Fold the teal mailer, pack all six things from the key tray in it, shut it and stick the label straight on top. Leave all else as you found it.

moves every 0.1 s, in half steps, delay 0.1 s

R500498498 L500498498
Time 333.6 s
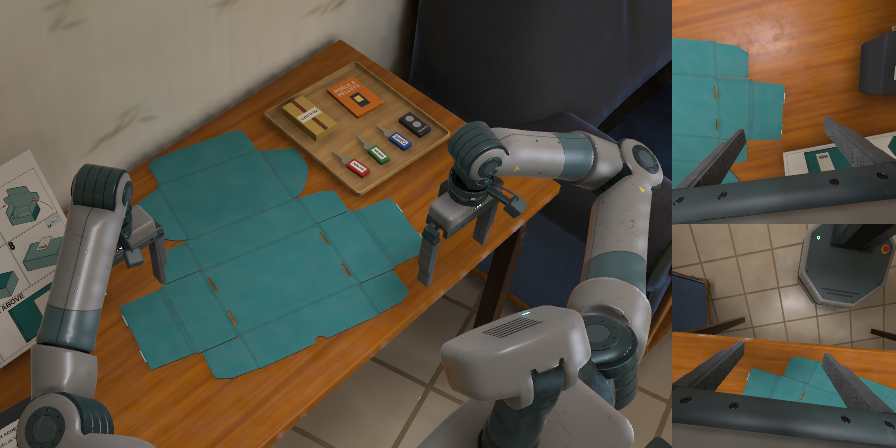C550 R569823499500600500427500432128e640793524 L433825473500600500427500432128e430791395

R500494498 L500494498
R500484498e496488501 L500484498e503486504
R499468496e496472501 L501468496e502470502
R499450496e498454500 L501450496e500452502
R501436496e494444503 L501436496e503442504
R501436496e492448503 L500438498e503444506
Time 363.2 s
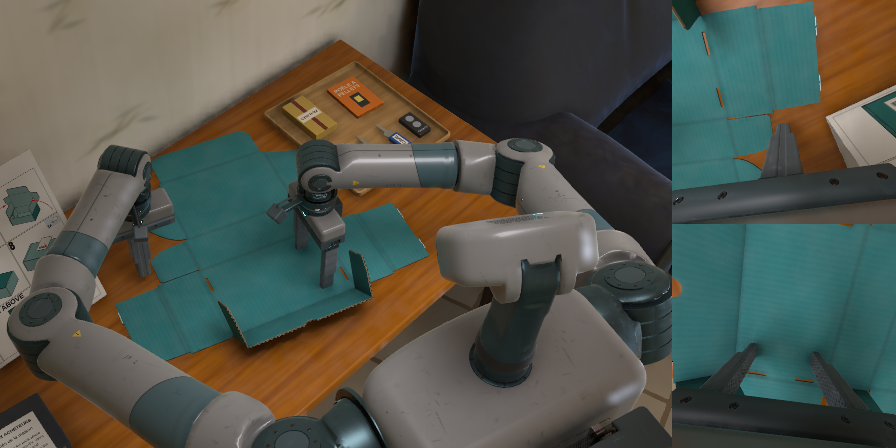C550 R510855518500600500451500587089e594789519 L433851508500600500412500453000e424775424

L509532505
L513520508
L519510509
L517502508
L513500506
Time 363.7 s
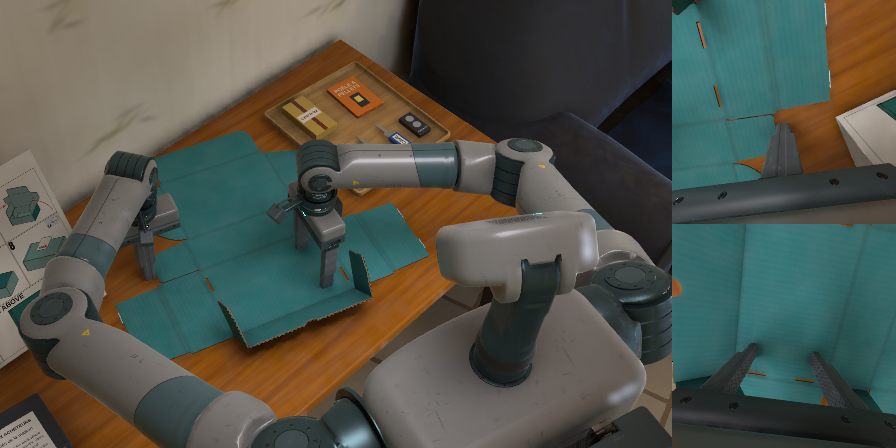C550 R510855518500600500451500587089e594789519 L435856509500600500412500453000e426777426

L511496505
L511490505501502496500
L513480506506502487500
L515470506513500478500
L519466507518500467500
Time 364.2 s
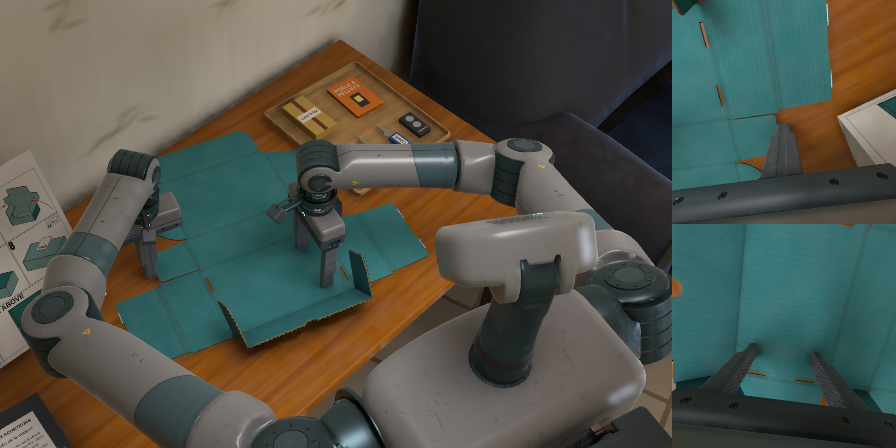C550 R510855518500600500451500587089e594789519 L435854509502600501412502453000e425777424

L521464509519500463500
L526466511521502459500
L532470516522502457500
L539476519522502457500
L548480524521500459500
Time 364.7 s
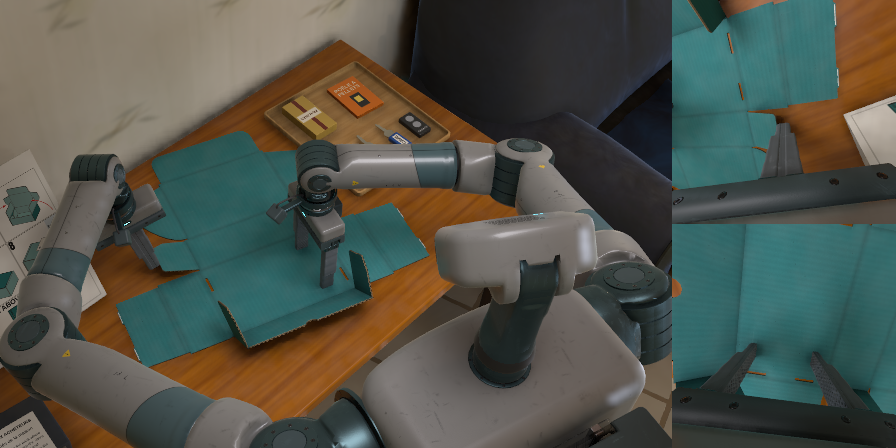C550 R510855518500600500451500587089e594789519 L437847511527595515416531455000e420780415

L561484530516500471500e506520499
L569488535508500485500
L570484537500500502500
L576490538493500511500
L576504540489500520500
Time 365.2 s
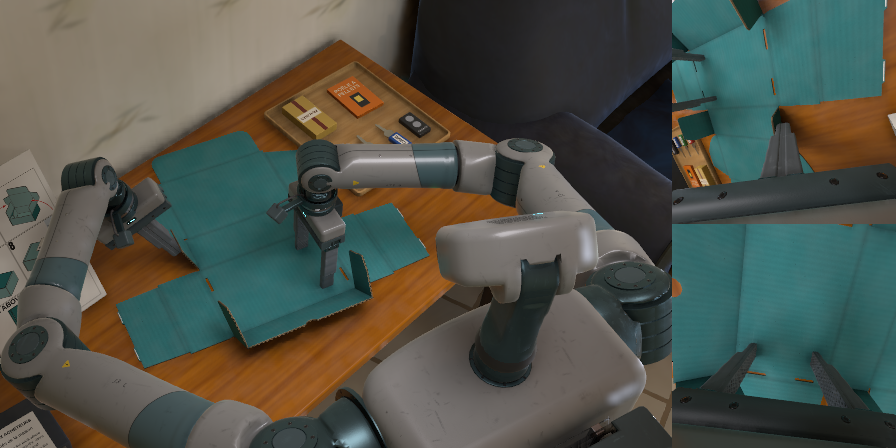C550 R510855518500600500451500587089e595789519 L449844517540589521421545458000e423782419

L576518538487500524500
L565532533487500526500
L554538529487500526500
L541540523489500524500
L532536516491500519500
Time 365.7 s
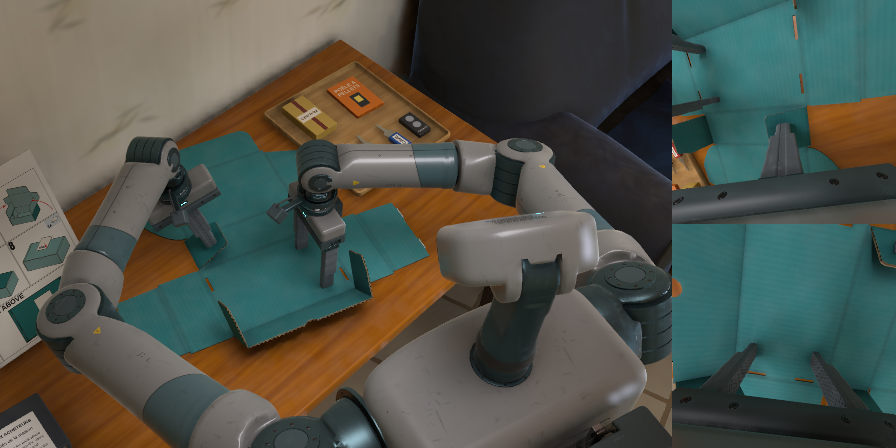C550 R510855518500600500451500587089e594789519 L463849524524596513415527455000e434780433

L522526511492500515500
L509512505
L485484492495500509500
L460456477495500509500e477464493
L437438468494500513500
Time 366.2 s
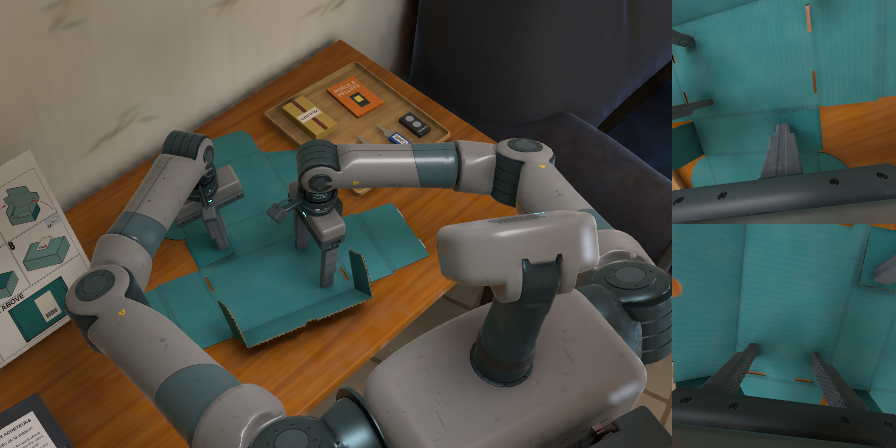C550 R510855518500600500451500587089e594789519 L465851525515599508413517454000e437778437

L428440462492500513500
L426458460492500515500
L430478461492500515500
L450492473493500511500
hold
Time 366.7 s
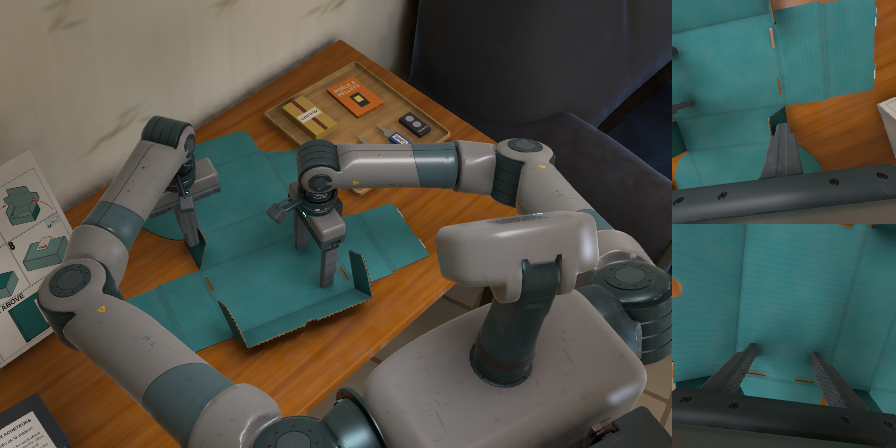C550 R510855518500600500451500587089e594789519 L451842518505600503412506453000e430771432

hold
L498500498
hold
hold
L476504517499500504500
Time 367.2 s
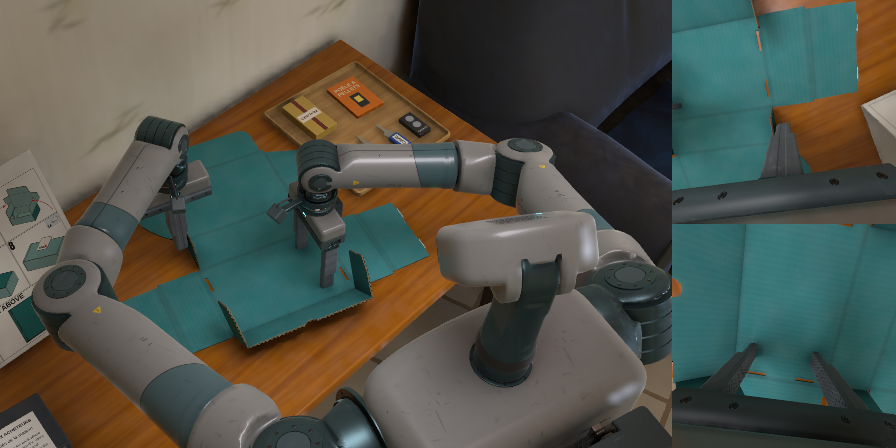C550 R510855518500600500451500587089e594789519 L449842517503600502412504453000e430771432

L453510537497500506500
L448516560
L462522572
L500522571
L530520558
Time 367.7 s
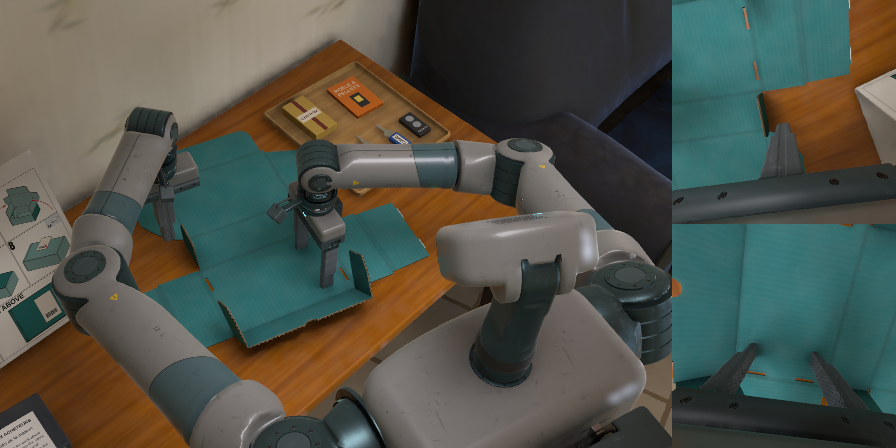C550 R510855518500600500451500587089e594789519 L441845526501600500412501453000e441770443

L541512531
L531500506
L516486488
L511472480e476488487
L513462476504500501500e460480473
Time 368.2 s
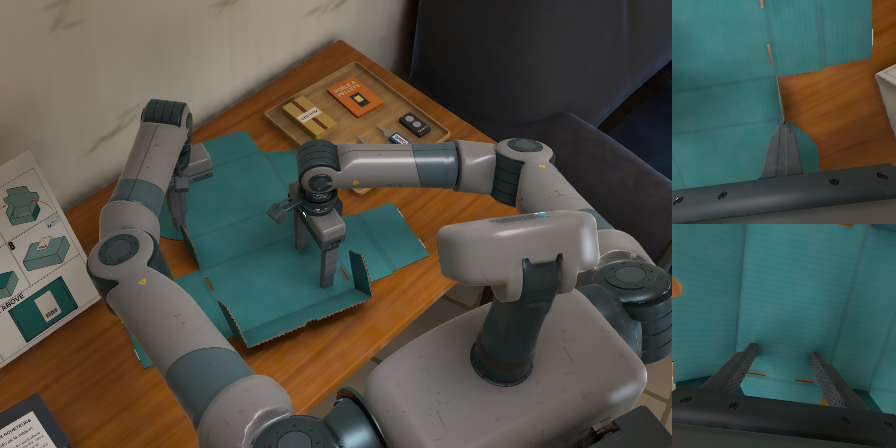C550 R510855518500600500451500587089e594789519 L447846531500600501412500453000e443770445

L520456467506500503500e451482466
L524456454509500505500e439484450
L529458446511500507500e438490444
L530464441513500506500
L534472437513500506500
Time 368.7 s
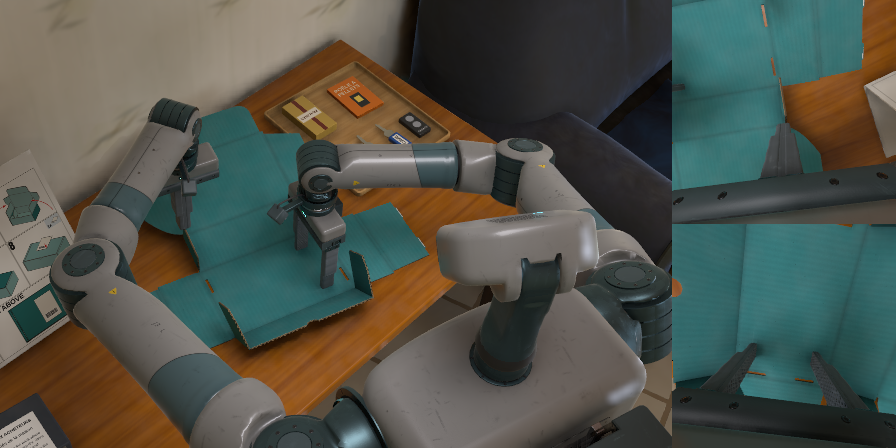C550 R510855517500600500450500586089e595788519 L450837524495600508412500453000e431766435

L537480432511500505500
L538490428508500503500
L538500428504500501500
L537510432
L534518439491500495500
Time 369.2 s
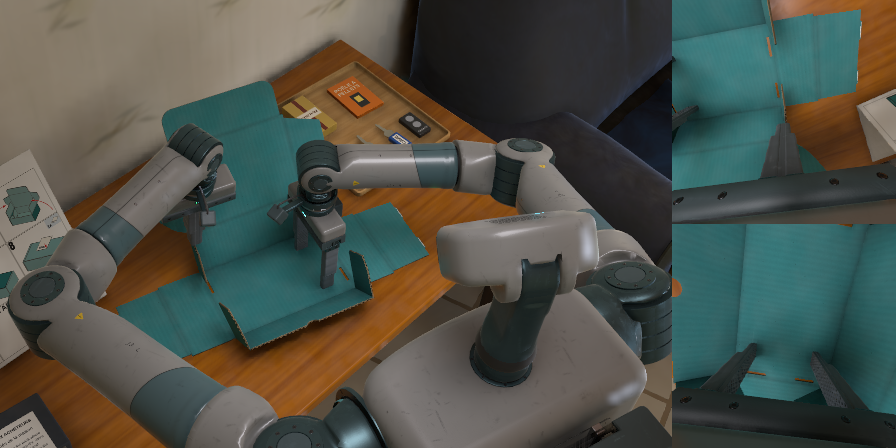C550 R510855517500600500450500586089e594788519 L457833510491598516412500453000e422768424

L531522445485500492500
L524522454478500489500
L521520461478500487500
L516520471478500489500
R506522497 L511518480483500490500
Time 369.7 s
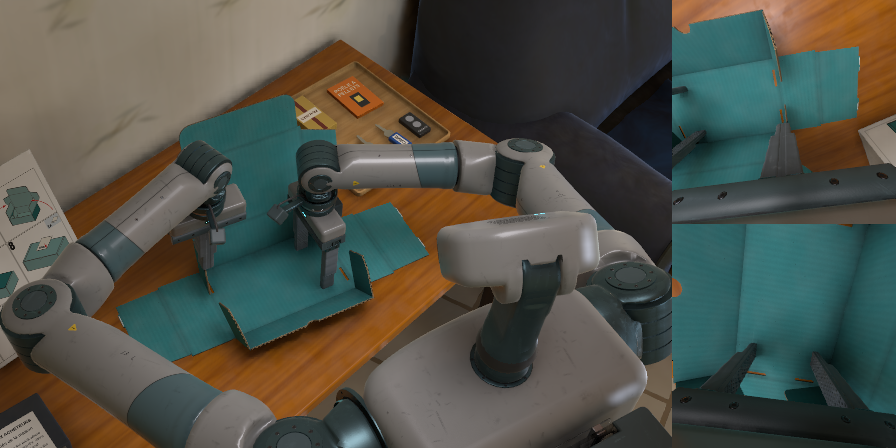C550 R510855517500600500450500586089e594788519 L463836500497600506412500453000e422770423

R504510499500504500500 L507522489
R502498502500508500500 L503528494
R502494502 L500526498
hold
hold
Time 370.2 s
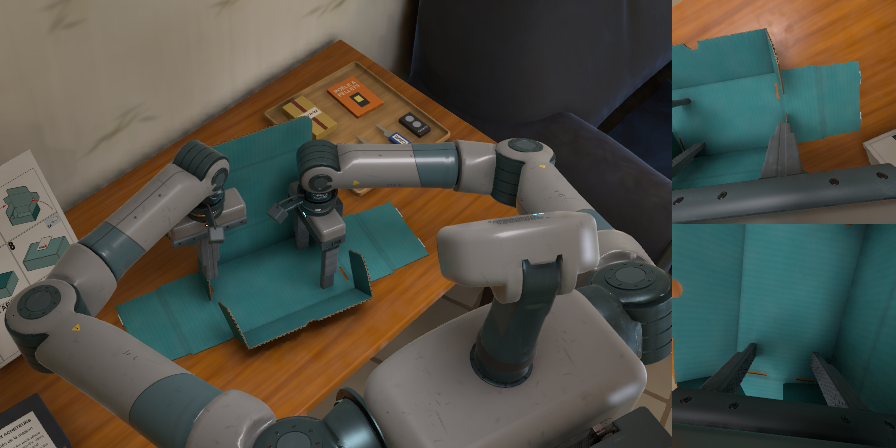C550 R510855518500600500452500588089e595788519 L464838498500600500412500453000e423771424

hold
hold
hold
R501462496
R503422492
R506390487
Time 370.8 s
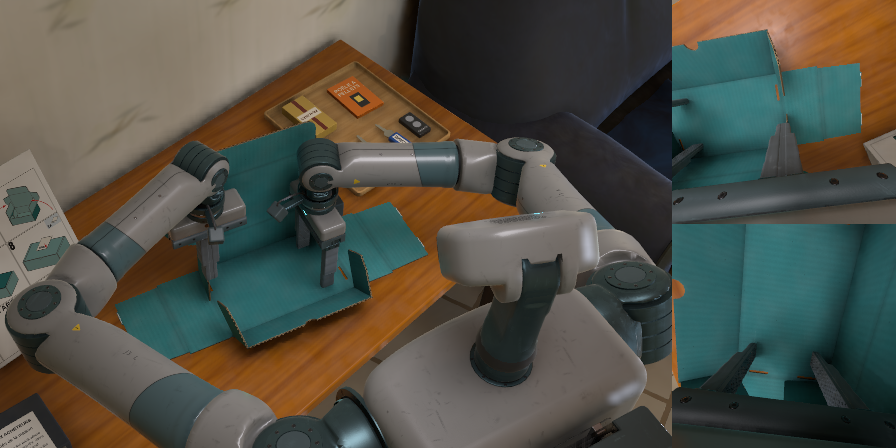C550 R510852518500600500453500588089e595786520 L464838498500600500412500453000e423771424

R515386478
R533406459e521444521
R552428440e537446521
R573448431e553458517
R584466436
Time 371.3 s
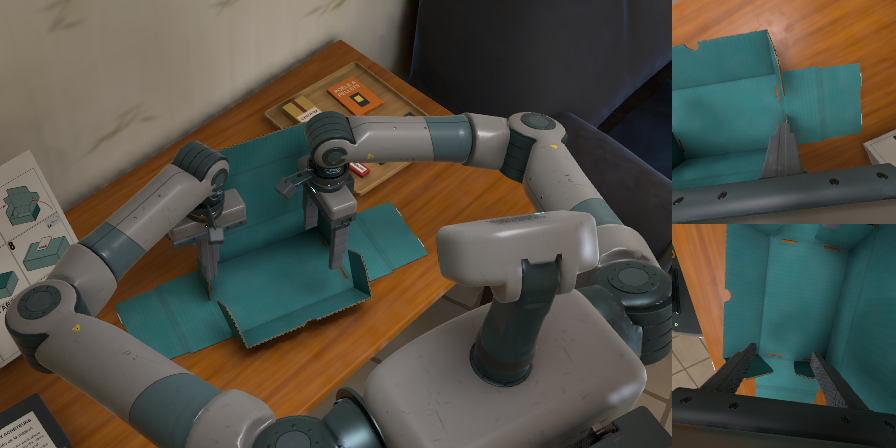C550 R516832510499600501453499588089e600775525 L464838498500600500412500453000e423771424

R579502461
R566536493
R535548519
R507540535498500498496
R484516545
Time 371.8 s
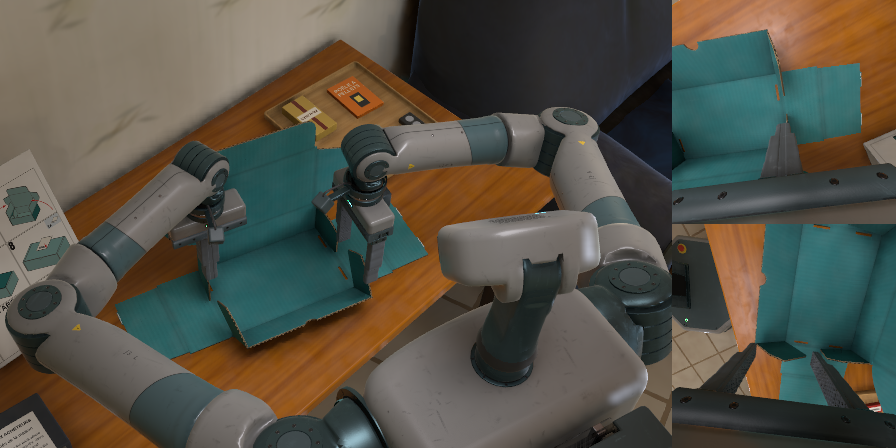C550 R529834506500600500453500588089e611777525 L464838498500600500412500453000e423771424

R474498548500500500495
R474490548
R474494548502500500493
R476500544
R477506541502500500496
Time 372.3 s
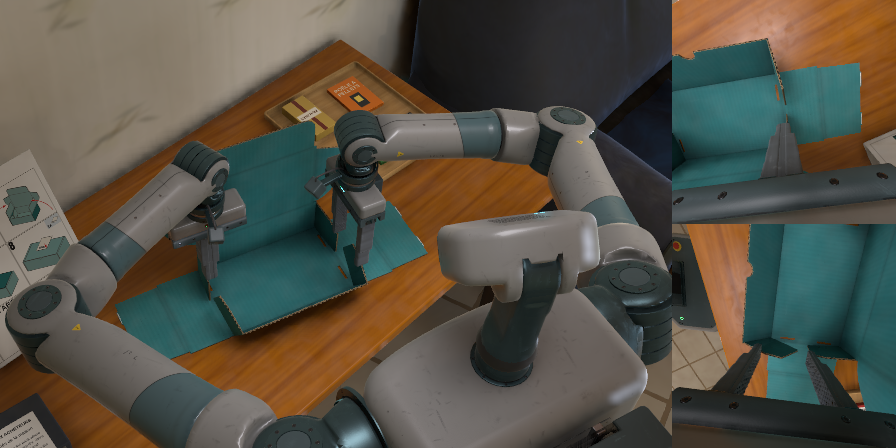C550 R524834516501600499453501588073e607775525 L464838498500600500412500453000e423771424

R481510537
R484512532502500502494
R489514522
R493516511502500502497
R497522505
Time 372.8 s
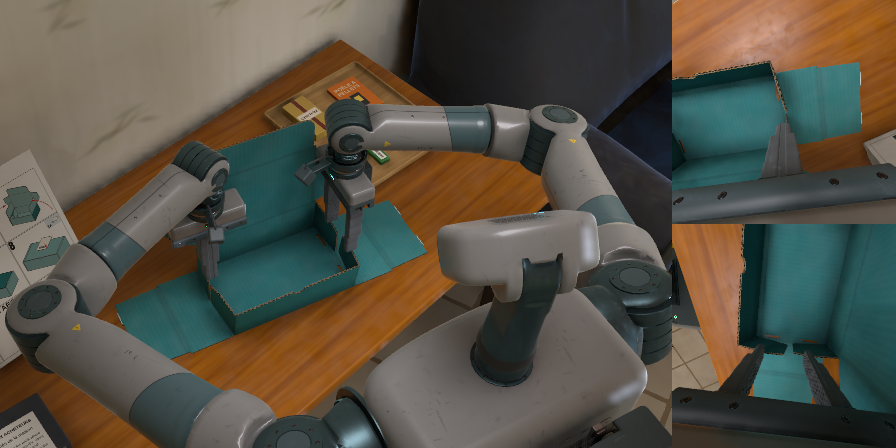C550 R521836522500600500453500588061e605775525 L464838498500600500412500453000e423771424

R498526500 L500516500
R500524498500500500492
R501524494
hold
hold
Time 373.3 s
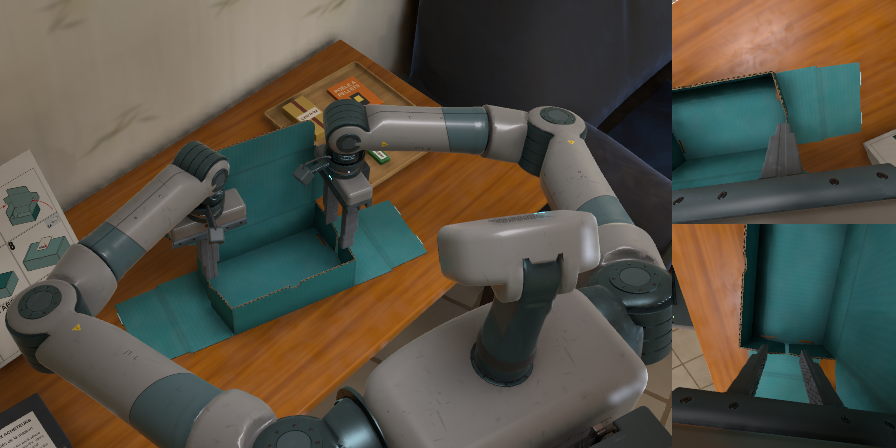C550 R520838524500600500453500588052e604776525 L464838498500600500412500453000e423771424

R503520494 L498502502
R503524494 L499490504500498500500
R503528494 L497474505e499482506
R505532491 L492462501e494476501
L469456482e477472477
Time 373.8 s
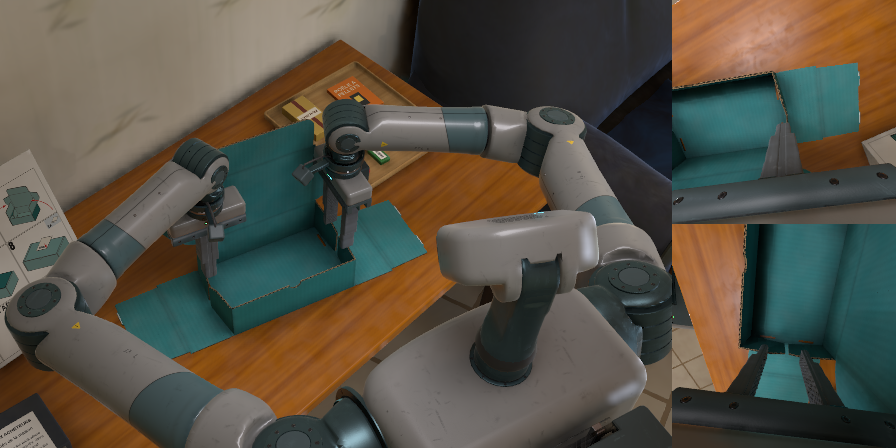C550 R520838524500600500453500588052e605776525 L463836499499600500412500452000e423769424

L442462458e461476451
L417480439
L408500430
L405516426
L405524426
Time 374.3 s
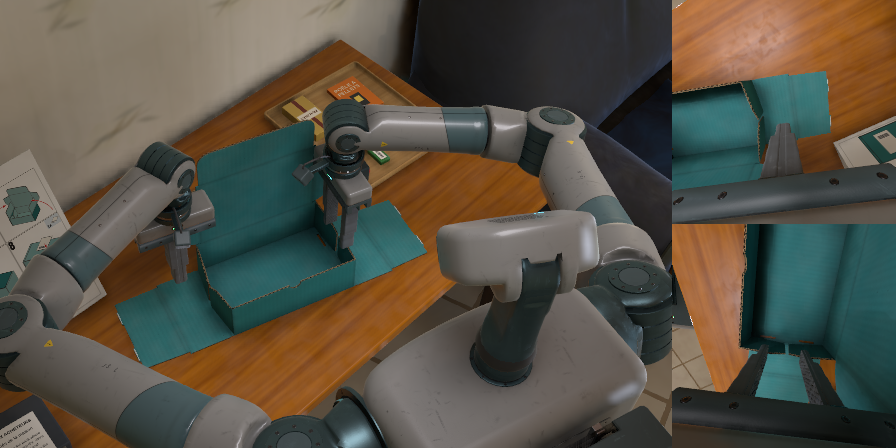C550 R520838524500600500453500588052e605776525 L448832487500600501412500452000e413766410

L408532430
L412544435
L424562446
L433572457e487522447
L449570469e493520465
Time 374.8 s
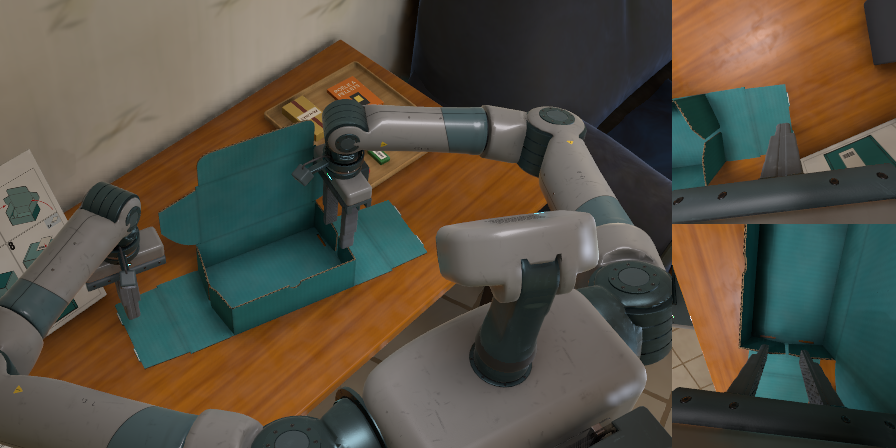C550 R520838524501600500453500588052e605776525 L431842474500600501412500452000e407770393

L463556479
L480534489500498500500
L491516495
hold
hold
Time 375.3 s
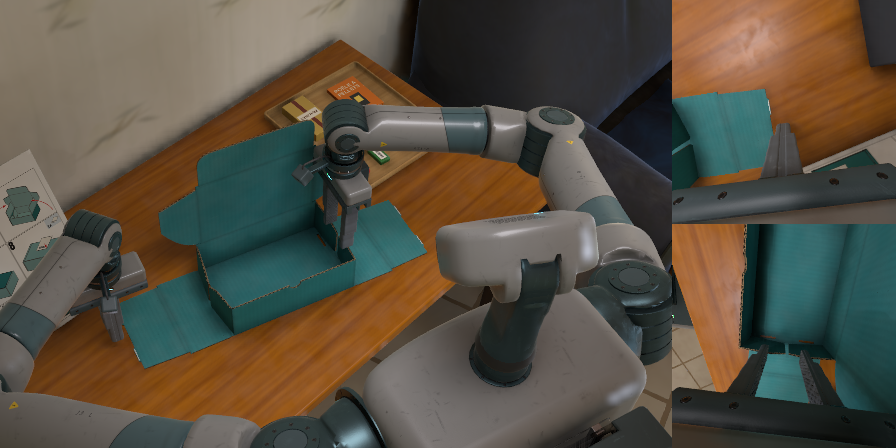C550 R520838524501600500453500588052e604776525 L426850472500600500413500451000e406772389

hold
L506516501
L510530503498500500500
L513538504
L513532504
L515520506
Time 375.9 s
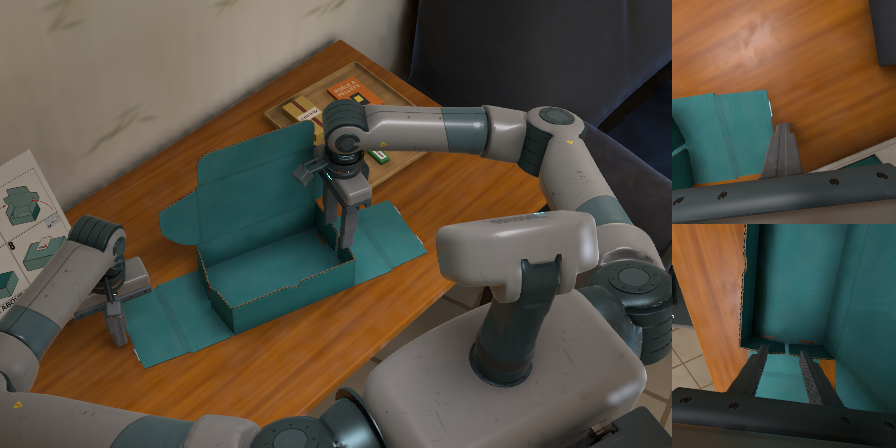C550 R520838524501600500452500588052e604776525 L427855472500600499413500451000e408775391

L515508508
L513502508
L511500507
L509496505503500495500
R503532492 L509488505507500489500
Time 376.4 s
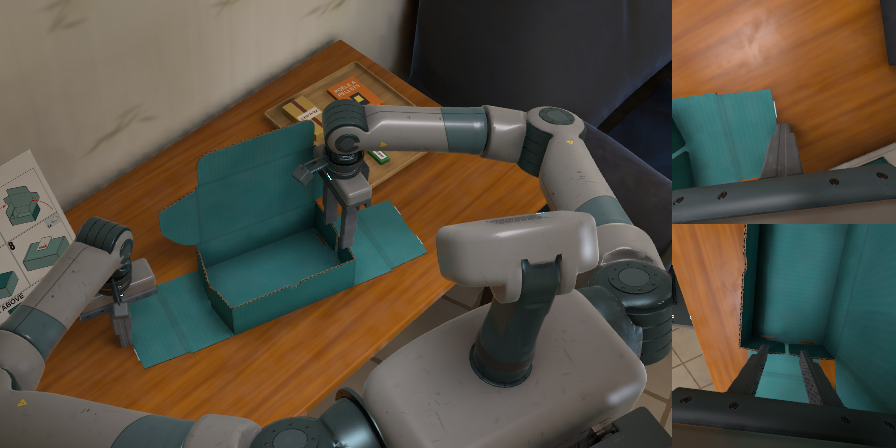C550 R520838524501600500452500588052e604776525 L429856473500600500413500451000e408776392

L511480505511502480500
L511474507516502471500
L513470506519500465500
L517466508521500463500
L522462511521500463500
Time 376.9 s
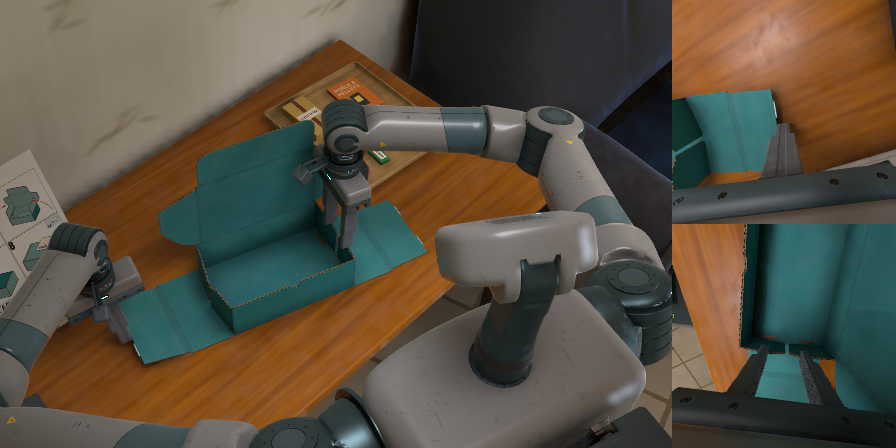C550 R520838524501600500452501588052e604776525 L429851473518598510415520452000e406776383

L528462514521500463500
L537466519521500461500
L546474524521500461500
L552490529519500463500e505524491
L555506531518500469500
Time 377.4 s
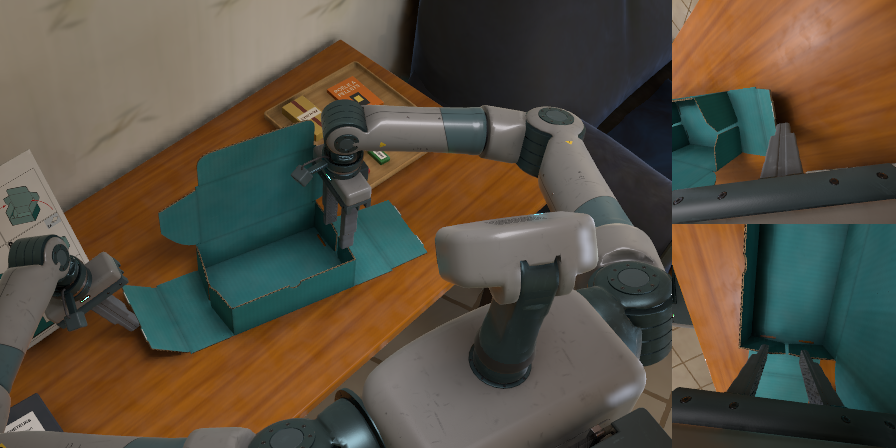C550 R520838524501600500452500588052e604776525 L436845477542588523423548457000e405778377

L550522527513500478500
L544538524507500489500
R505532493 L537542519
L530538516
L526528513
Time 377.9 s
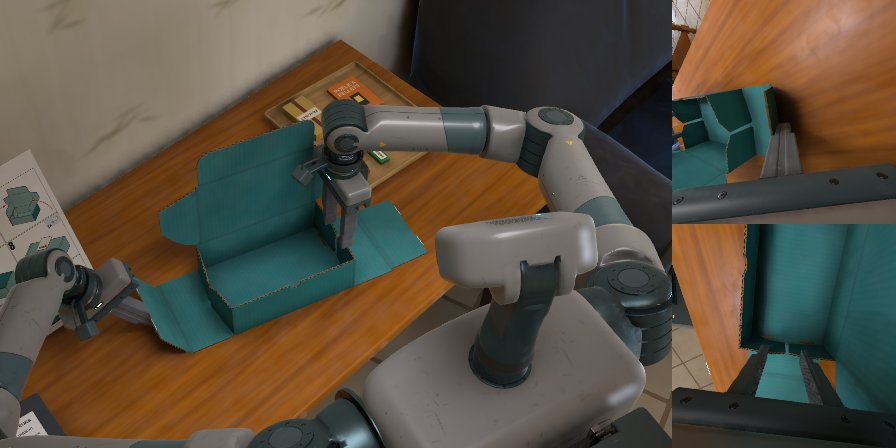C550 R520838523501600500452500588052e604776525 L442850480550582528428557460000e407783378

L524524511
L526514511501502496500
L528502512503502492500
L532490514506502487500
L537478517508502483500
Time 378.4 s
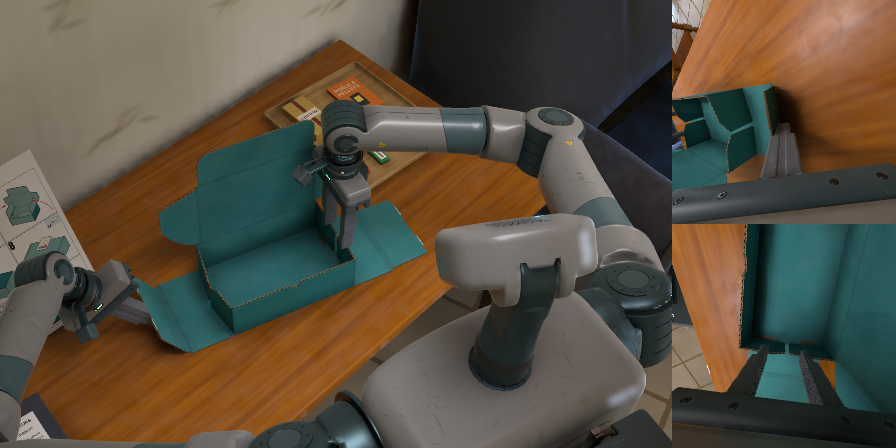C550 R520838523501600500452501588052e604776525 L443849481552580529430560461000e407784378

L539466519511500478500
L532456516511500478500
L535450517
L541452523505500491520
L544460526
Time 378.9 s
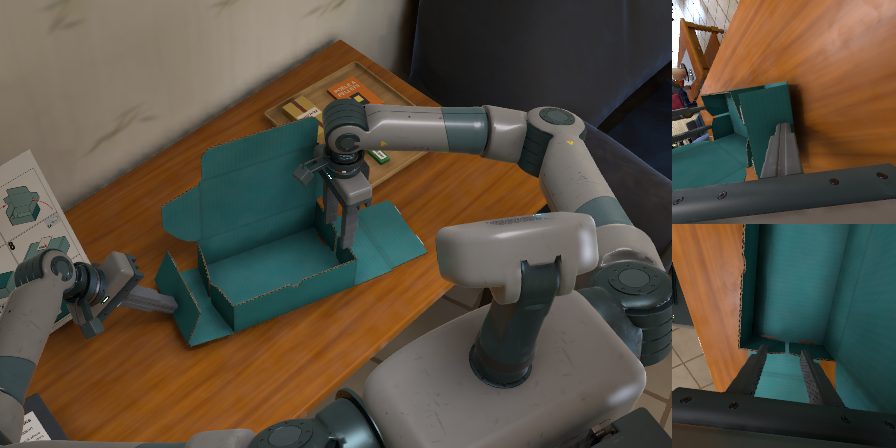C550 R520837523501600500452501588054e605776525 L450842485561572534437570465012e408786378

L544470528502500498524
L543478530
L545480532500500500514e507496537
L545486532e507496539
L543490532500500500508
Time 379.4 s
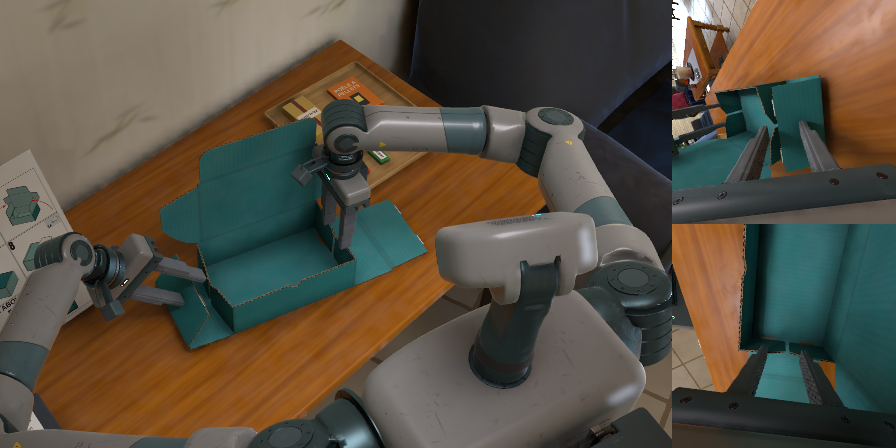C550 R519838523500600499452501588052e604776525 L459837491561571534438570465050e409785384

L543494532
L543494532
L542496528
L540496525
L529498516
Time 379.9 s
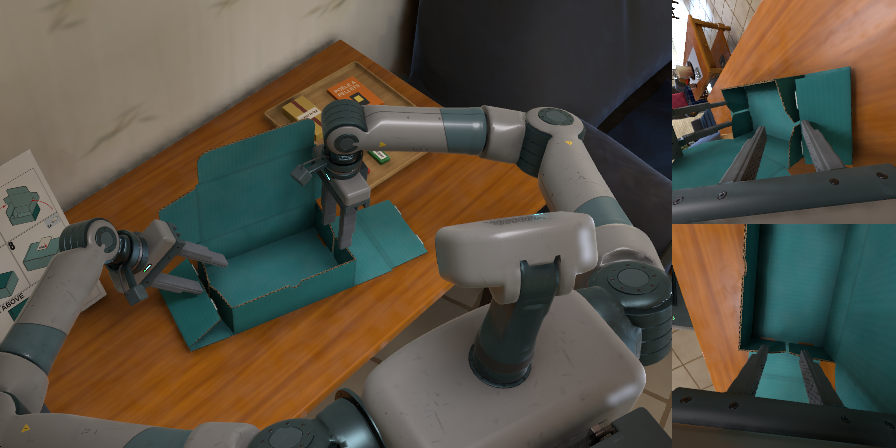C550 R519838523500600499453501588052e604776525 L467836497561571534438570465058e411786390

L516498510
hold
hold
hold
L502484502
L496470499
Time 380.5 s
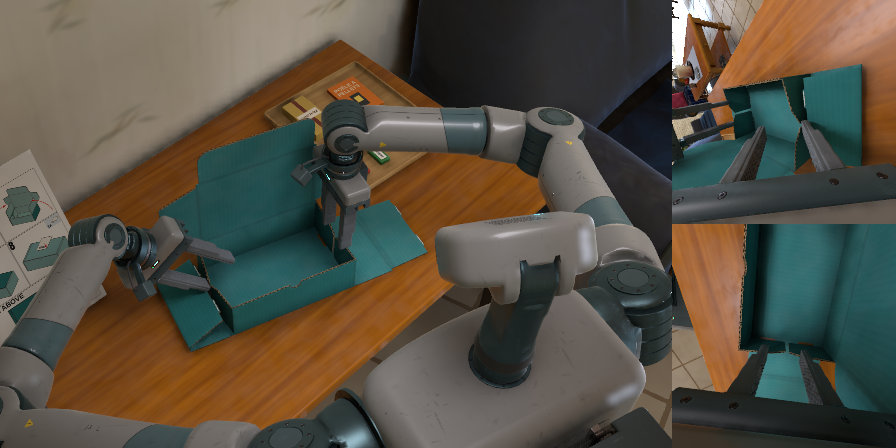C550 R519838523500600500453500588052e604776525 L468836498561571534438570465058e411786391

L491458495
L483454490500502500460
L468444474499502504460
L452434460495502509460
L432440447493500511478e472446455
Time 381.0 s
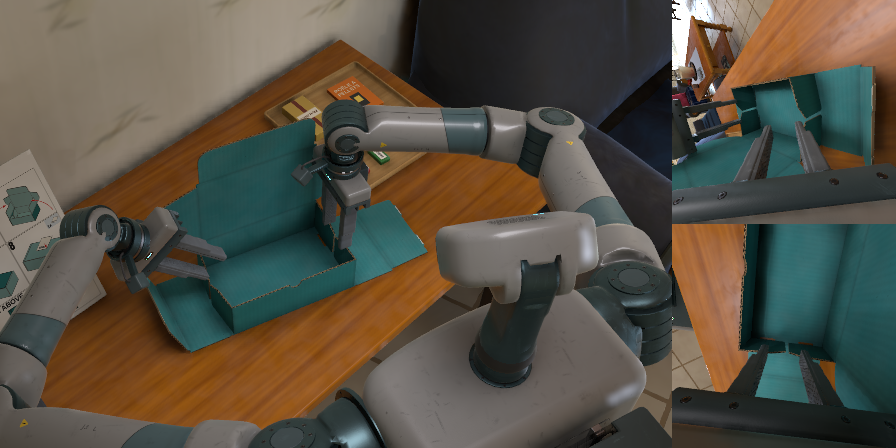C550 R519838523500600500453500588051e604776525 L465827495561572534437570466013e408780388

L415458439493500511500e473450449
L403484439493500511500
L397506440493500509500
L402532445493500511500
L410556450493500511500
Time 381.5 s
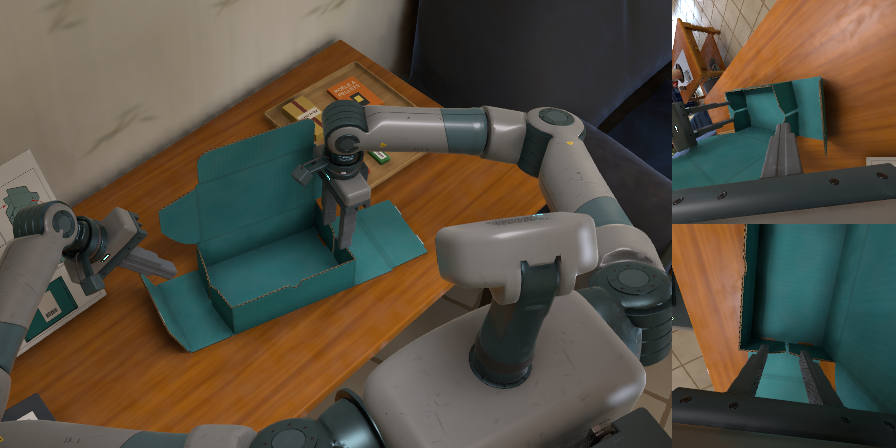C550 R519838523500600500453500588051e604776525 L446821483555578531432563462000e404773376

L428580460493500511500
L448598471493500511500
L476610487493500511500
L504608501495500509500e513536518
L515578508497500506500
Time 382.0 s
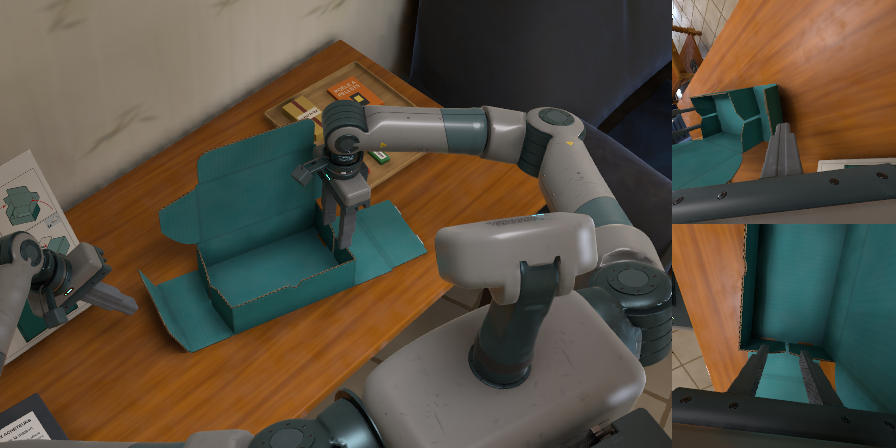C550 R519838523500600500453500588051e605776525 L434839476550582527428557460000e405778373

L513542506499500504500
hold
L502502502
hold
hold
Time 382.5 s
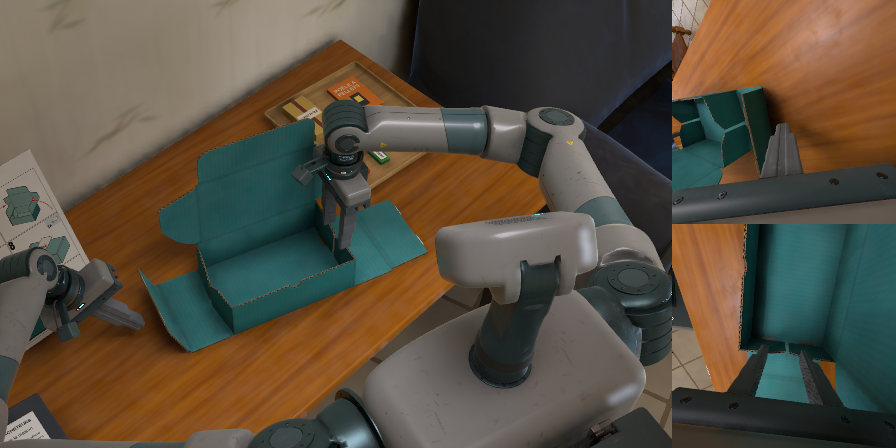C550 R519838523500600500453500588051e605776525 L435847477548584526427555459000e406780375

hold
hold
L504498501
L505498503
hold
L502498502
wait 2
L522516513495500509500
L544532524490500517500
